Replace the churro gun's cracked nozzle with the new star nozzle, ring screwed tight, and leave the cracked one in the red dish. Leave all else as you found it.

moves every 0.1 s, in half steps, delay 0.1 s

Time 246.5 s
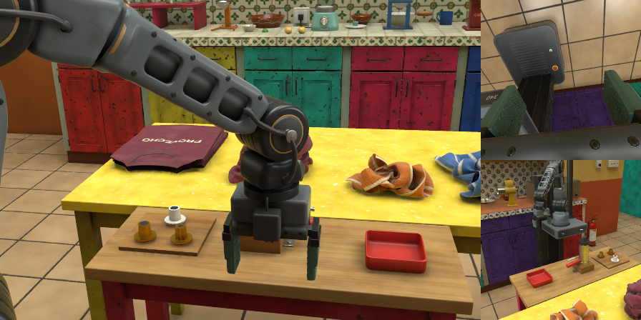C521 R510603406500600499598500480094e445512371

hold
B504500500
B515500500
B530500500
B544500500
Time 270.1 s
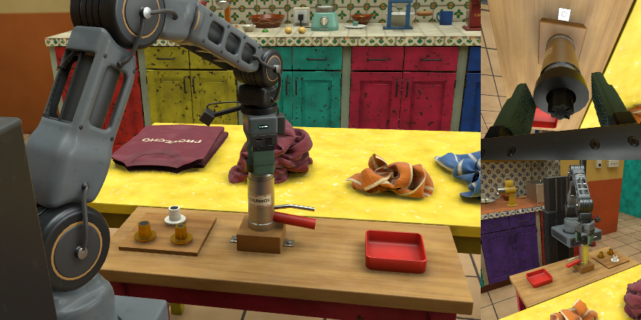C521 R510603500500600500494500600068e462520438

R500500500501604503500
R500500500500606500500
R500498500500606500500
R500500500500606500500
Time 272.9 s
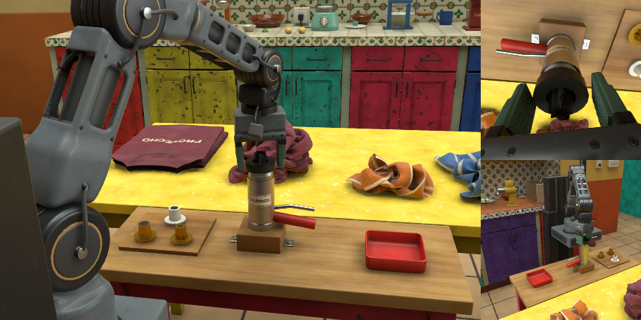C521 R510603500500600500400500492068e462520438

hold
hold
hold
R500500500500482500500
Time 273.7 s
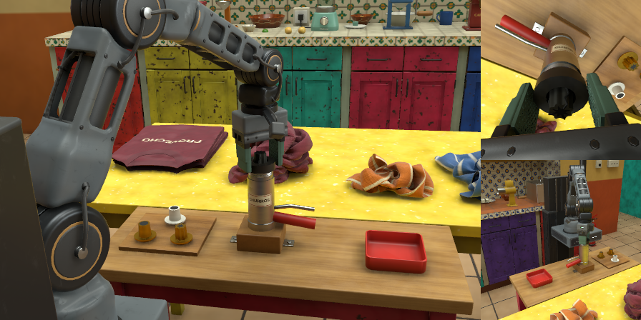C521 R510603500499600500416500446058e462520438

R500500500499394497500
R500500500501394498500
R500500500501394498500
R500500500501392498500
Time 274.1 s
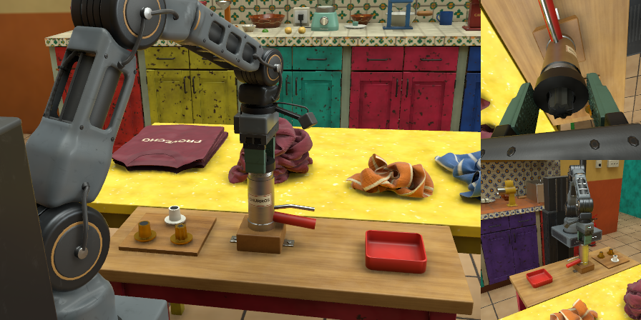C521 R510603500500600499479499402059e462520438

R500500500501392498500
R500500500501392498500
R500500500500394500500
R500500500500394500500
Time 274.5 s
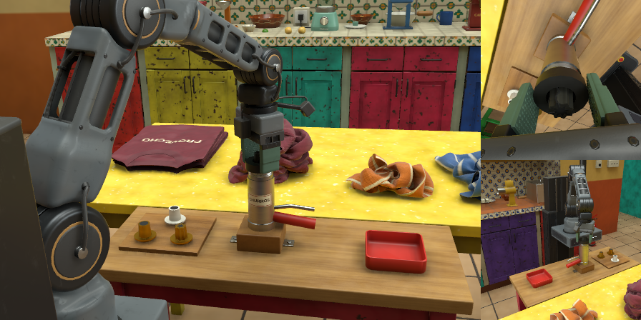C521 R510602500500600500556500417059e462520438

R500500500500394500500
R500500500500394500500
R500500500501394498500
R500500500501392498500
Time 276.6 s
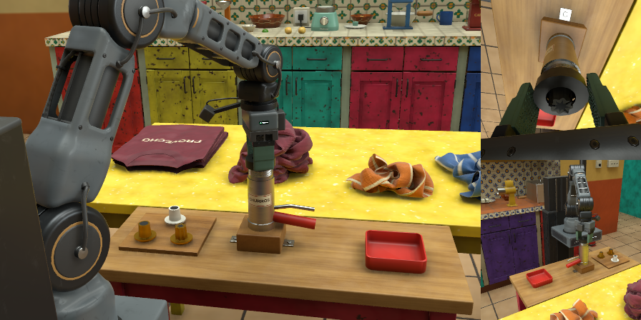C521 R510600500500600500488500599058e461519437

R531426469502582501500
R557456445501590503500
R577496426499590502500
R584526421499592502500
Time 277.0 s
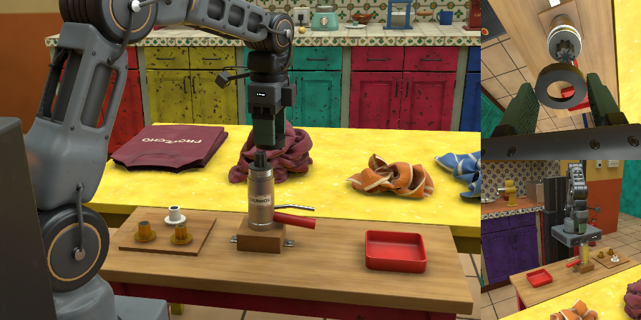C521 R517586493500600501543499590059e461517432

R581544423500596500500
R568568434498598499500
R557590447498598499500
R536608467500590500500
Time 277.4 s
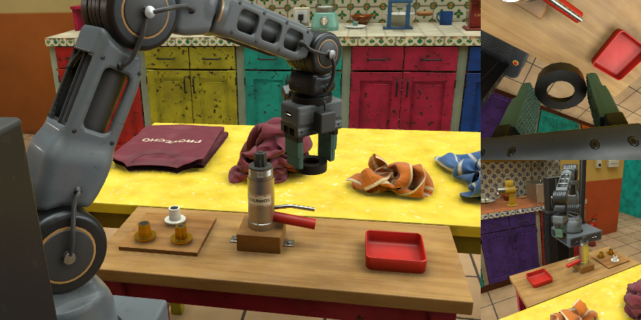C521 R534595477500600500592500540058e468519429

R519618483500578500500
R506622494500554500500
R501620498500530500500
R500614500
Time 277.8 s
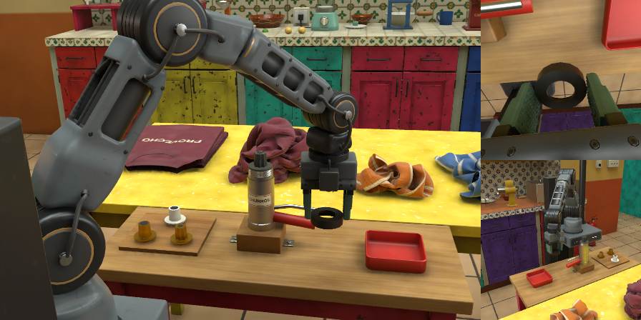C521 R539620472500600500599500485058e478525433

R500602500
R500574500501500498500
R500544500
R500520500
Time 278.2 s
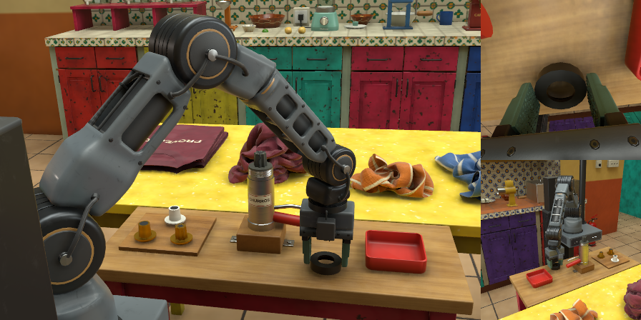C521 R539642472500600500598500479058e486534438

hold
hold
R502502501500500500500
hold
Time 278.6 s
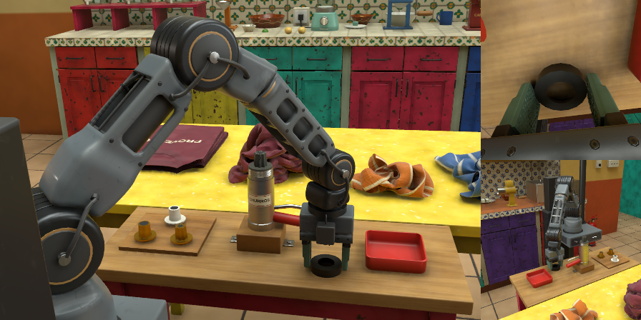C521 R539642472500600501598500479058e487534438

hold
hold
R500500500
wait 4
R500500500500500500514
hold
hold
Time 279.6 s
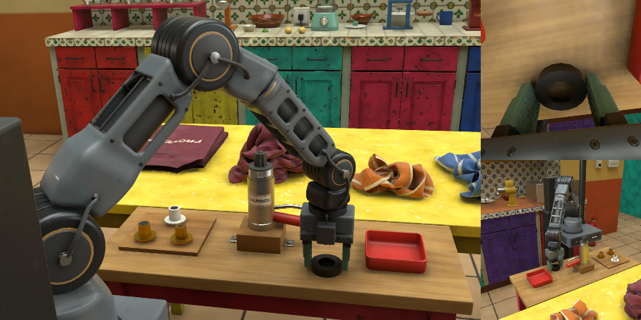C521 R539642472500600501598500479058e486534438

hold
hold
hold
R500492500
R498476499497500501500
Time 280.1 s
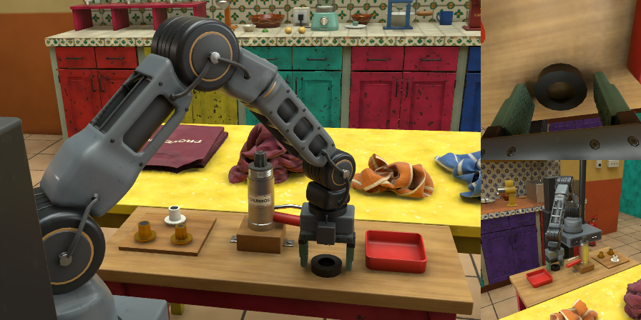C521 R539642472500600501598500479072e486534438

R498450499497502501500
R497420501500506500500
R498402499500510500495
R498396499500514500500
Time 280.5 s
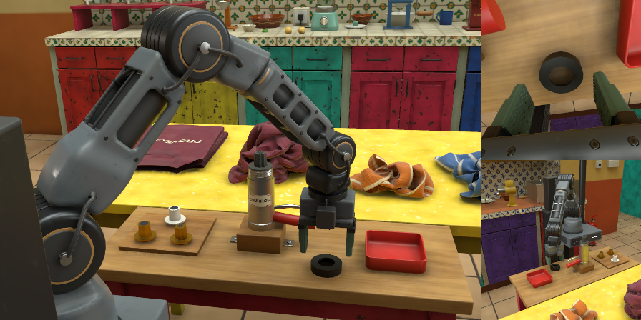C521 R539632472500600500597500477072e482530436

R499398502500516500492
R498396504500518500500
R491402509499518502500
R481404519499520502496
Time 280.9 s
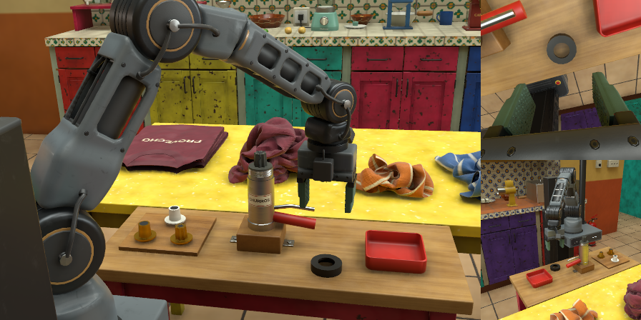C521 R538609472501600500594499466065e474522431

R467414532500520500493
R453428545500520500500
R440446556502518501497
R432466566502516501500
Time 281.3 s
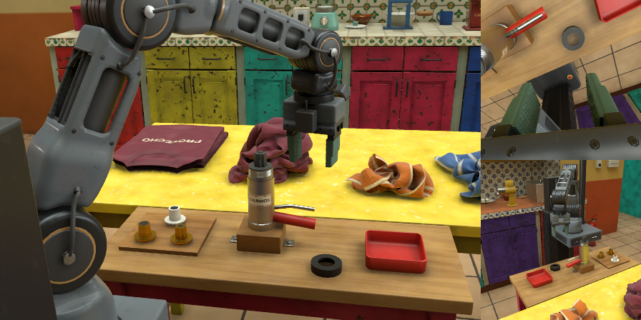C521 R531590479500600500588499452057e466518429

R428482570499514502497
R428496570499514502500
R440522560502512501494
R455556544502508501500
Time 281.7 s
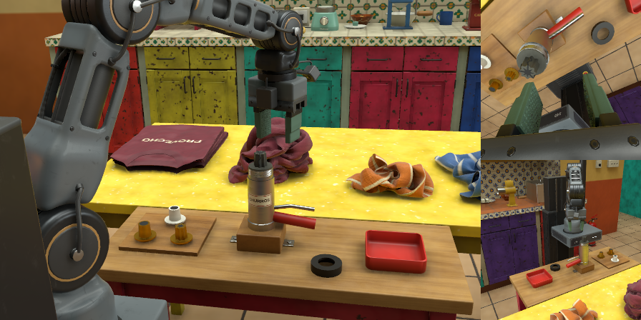C521 R516586493500600499582499442051e461517432

R475574525
R490568510
R499544502
hold
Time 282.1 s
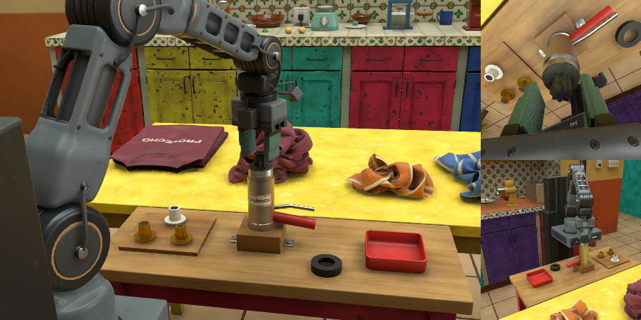C521 R510599500500600500579500439045e461519437

hold
R500500500
R500500500500502500468
hold
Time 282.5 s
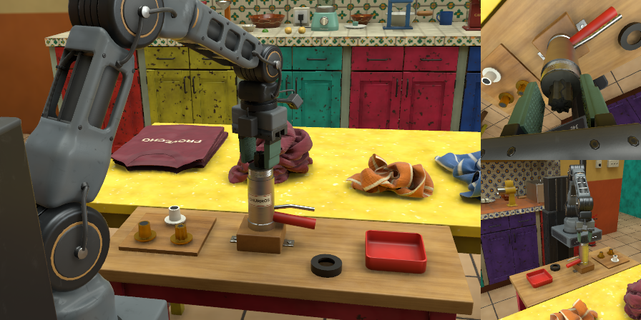C521 R510601500500600500579500439045e462520437

hold
hold
hold
hold
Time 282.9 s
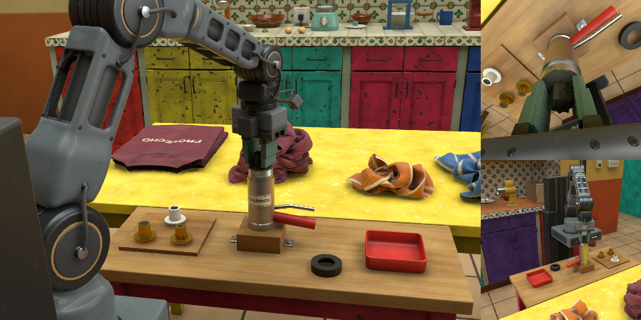C521 R510601500500600500579500439026e462520437

hold
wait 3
R500478500
R504456497
R525444488500502500500
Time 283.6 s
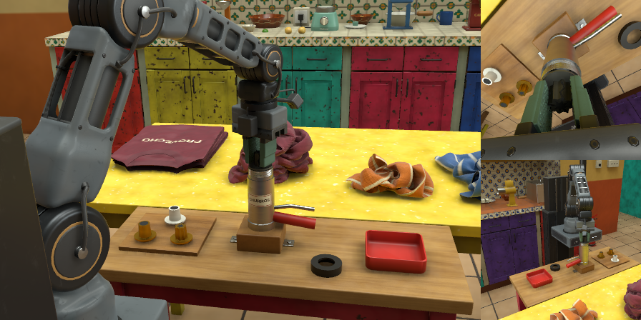C521 R510599500500600500579500439025e461519437

R551450478500506500500
R574480470500512500500
R585512465500514500500
R588530464498512499500
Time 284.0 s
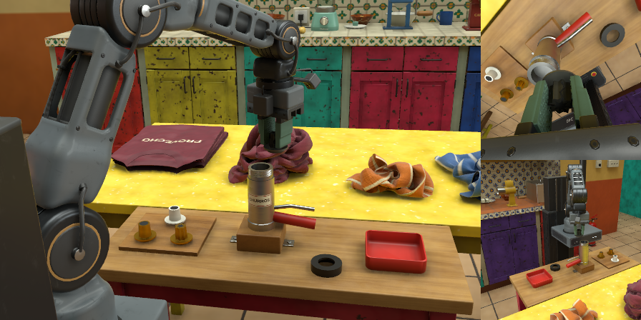C521 R520590496500600500576500435025e464519435

R586536463498510499500
R584542464501510498500
R583548465501510498500
R577554467500510500500
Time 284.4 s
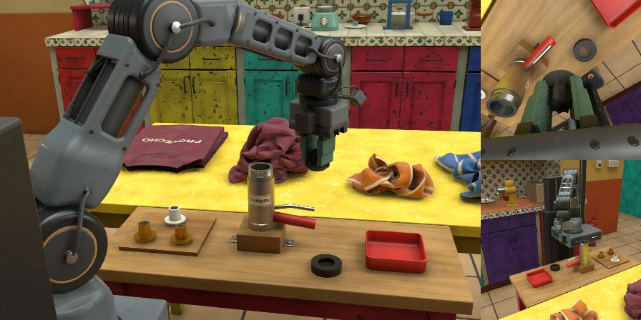C521 R539598488500600500570500429025e475525437

R574560470500508500500
R570568472
R565574472499504497500
R557576474
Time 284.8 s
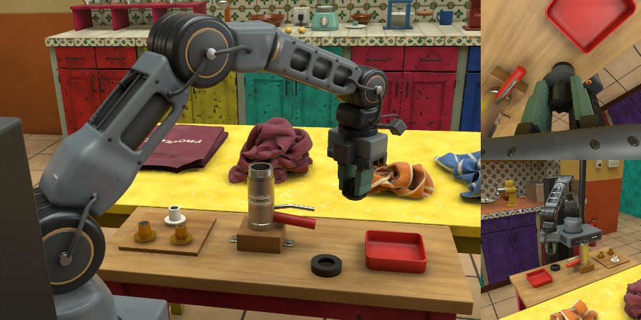C521 R555611481499600500566501425025e487535438

R553578479
R541566484
R528550490
R513526493
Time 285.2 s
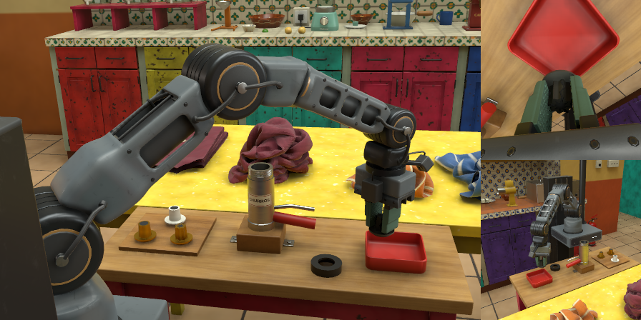C521 R566627476500600500565500424025e496546439

hold
hold
R499498502
R503500504
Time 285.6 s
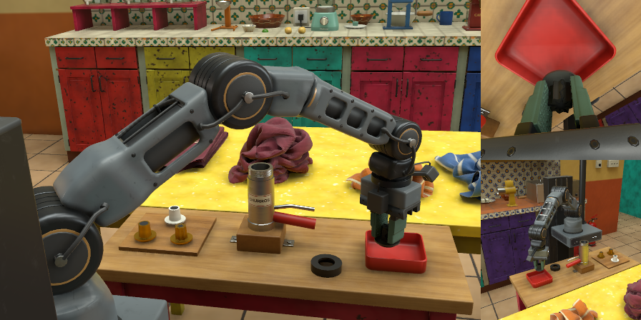C521 R568631475500600500565500424025e498548439

R513502514
R525510525
R527532526
R520550518
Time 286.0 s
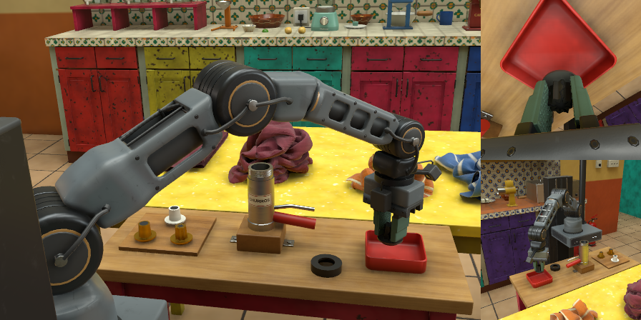C521 R571631478500600500565500424025e500553441

R510546508
R503530504500502500515
R500514500
hold
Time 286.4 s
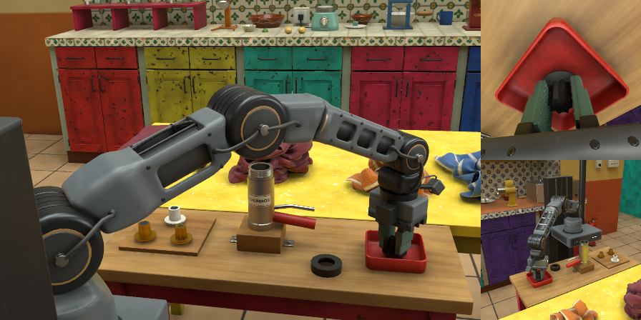C521 R573640480500600500565500424025e503561443

hold
hold
hold
hold
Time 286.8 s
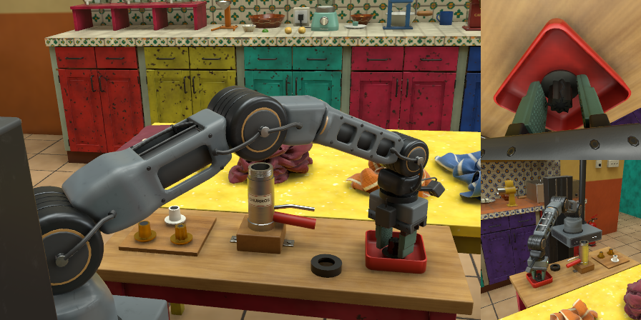C521 R573641480500600500564500424040e503562443

hold
R500474500
R497444501
R488416498500498500500
R473408492500496500503
